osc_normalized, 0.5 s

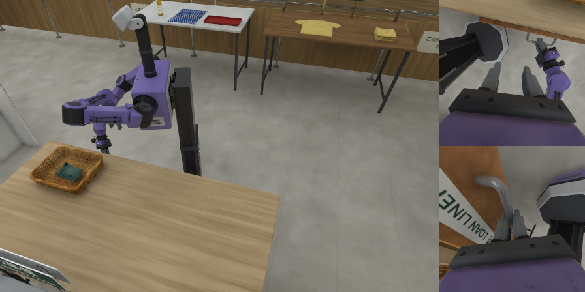R 446 17 681, -14 62 -77, -29 -77 -56, 12. L 308 33 963, 0 0 -100, 94 -35 0, 46. Base. Camera -256 1314 2010, -3 -72 -70, -100 5 -1

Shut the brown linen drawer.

[0.000, 0.000, 0.000, 0.000, 0.000, 0.000, 0.99, 0.019, 0.019, -0.003, 0.000, 0.000, 0.000, 0.01, 0.000, 0.000, 0.000]
